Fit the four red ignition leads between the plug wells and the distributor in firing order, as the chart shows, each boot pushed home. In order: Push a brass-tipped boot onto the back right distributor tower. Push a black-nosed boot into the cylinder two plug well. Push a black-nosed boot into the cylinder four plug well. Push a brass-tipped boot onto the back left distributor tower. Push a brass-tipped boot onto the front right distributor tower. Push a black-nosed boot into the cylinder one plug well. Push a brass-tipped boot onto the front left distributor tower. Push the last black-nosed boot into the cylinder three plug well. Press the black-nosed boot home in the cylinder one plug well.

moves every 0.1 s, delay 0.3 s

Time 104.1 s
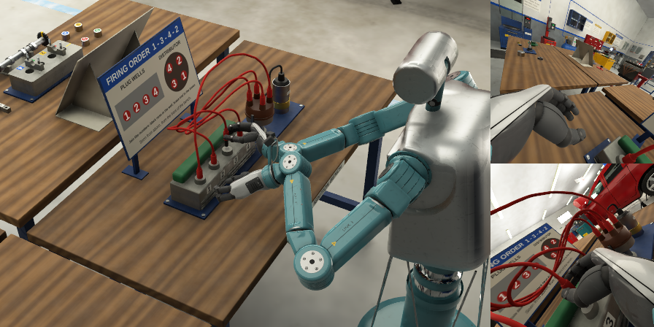C539 R485851712401509508508500600012t514534624i523561624m506561625e592850716 L484838636443554562567488573027t515474624i524432625m506432626e541839560

R500502502499494500500
R501503503498492500500e506503519
R501503502498492500500
R500504501499495500500
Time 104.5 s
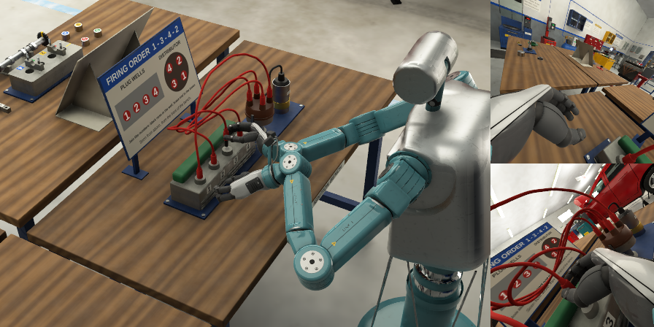C539 R485851712401509505505501600012t514534624i523561624m506561625e593850717 L484838636443554562567487573027t515474624i524432625m506432626e541839560

R500506500t504524491
R500507500
R500507500e503507495
R500505500
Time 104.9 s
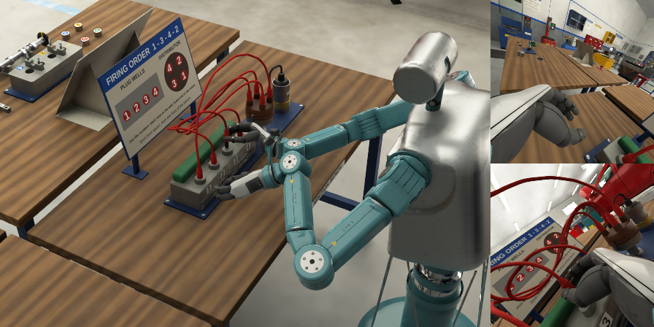C539 R485853712401509496496503600012t514534624i523561624m506561625e595851724 L484838636443554562567488573027t515474624i524432625m506432626e541839560

hold
hold
hold
R500504500501500502500t504528488i498486494m500486493e504508492
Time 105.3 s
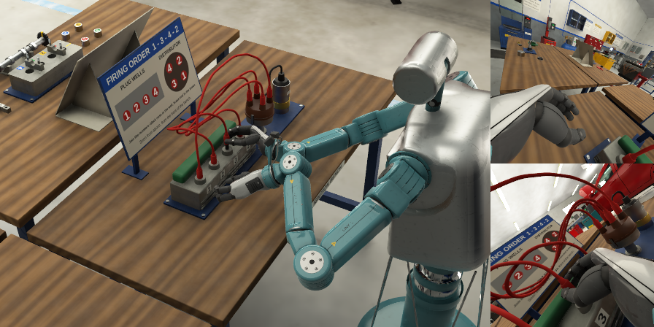C539 R485856712401509496496502600012t515534624i523561624m506561625e596853722 L484838636443554562567488573027t515474624i524432625m506432626e541839560

R501509499502500503500t504529487e508514485
R501513499502500502500t504530487i498485494m499486493e509514484
R500514500e507511485
R500515500e506510486
R500517500e506510485
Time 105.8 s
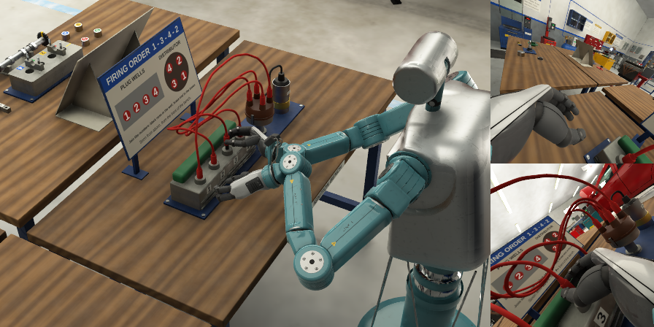C539 R485857712400507496496501600012t516533624i523560624m507560624e598856719 L484838636443554562567488573027t515474624i524432625m506432626e541839560

R500519500e507510482
R500520500t502531486i498486495m499486494e507509482
R500516500e504505488
R500515500
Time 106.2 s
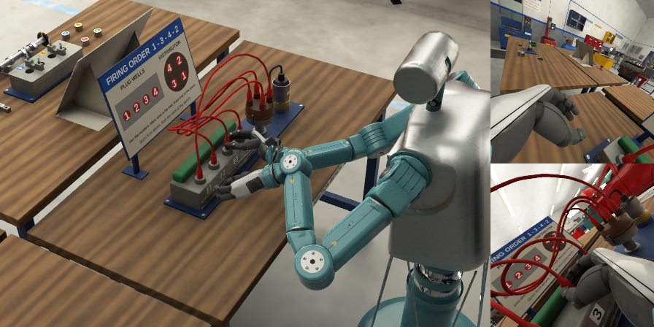C539 R485860712400505496496499600012t517534624i523561624m506560624e600860713 L485838636443554562567488573027t515474624i524432625m506432626e541839560

hold
hold
R500509501
R500504501e501500504
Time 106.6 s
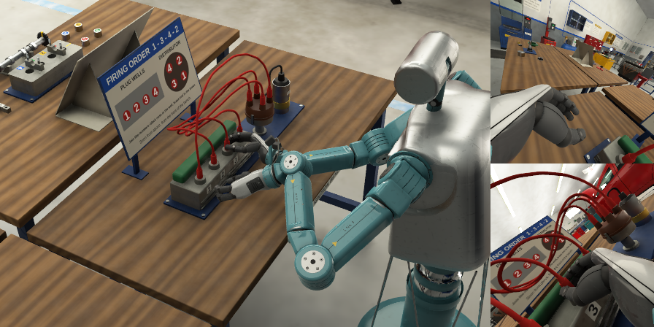C539 R485862712400504496496499600012t518535624i525561625m507561625e602862708 L485838636442553562567488573027t515474624i524432625m506432626e541839560

R499500501e499499506
R499496500e499498506
R500496500 L499500500
hold
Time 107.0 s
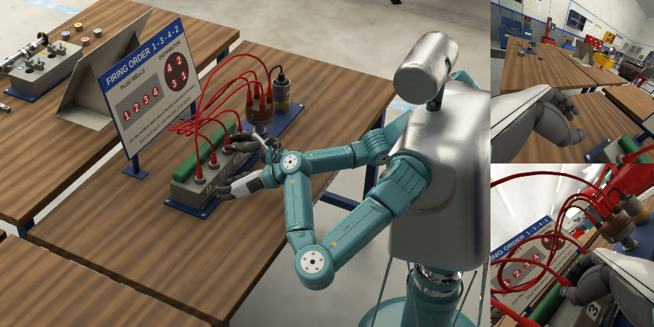C539 R485862712400505496496499600012t518535624i525561625m507561625e602862709 L485838636443554562567488573027t515474624i524432625m506432626e541839560

hold
hold
R499499500t503524490i498489496m500489495
Rt501508498i499496499m500496499e498497504
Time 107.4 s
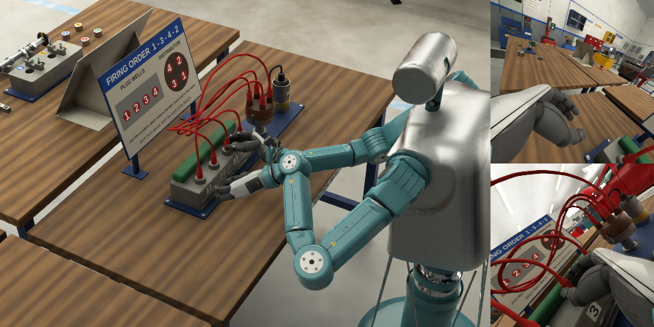C539 R485861712400507496496500600012t516534624i524561625m506561625e601862710 L484838636443554562567488573027t515474624i524432625m506432626e541839560

R500500500t500499500i500501500m500501500
Rt500499500i500502500 L500501501
Rt500499500i500502500m500502500 L499504505501500501500
Rt501499500i500502500m500502500 L498508510502500504500
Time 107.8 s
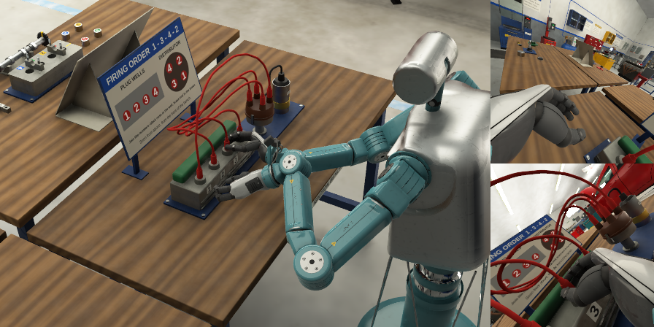C539 R485861712400506496496500600013t515533625i524561625m506561625e601862711 L484838636443554562567488573027t515474624i524432625m506432626e541839560

R504500501t501494499i500505500m500506500 L498513517503500506500
R510499501t500493499i500505500m500506500e507506510 L497518523505500508500
R517499500t500495500i500503500m500503500e511508516 L495523531507500511500
R522497498499500499500e513508518 L493526536507500513500
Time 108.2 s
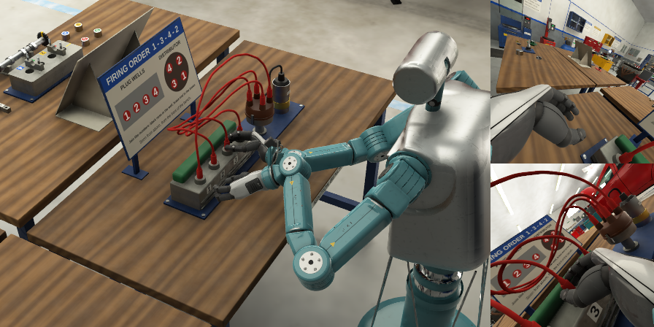C539 R485861712400506496496500600018t515531625i524564625m506564625e601861711 L483840639441550563568489573027t515474624i524432625m506432626e541841561

R526494493498500496500e512507519 L492527537507500514500
R529491490496500493500t500501500e510504519 L490526536508500514500e512531531
R534490492496500492500e513506516 L486523533508500513500e517532533
R537488497496500493500e517509513 L483518529507500511500e519530534
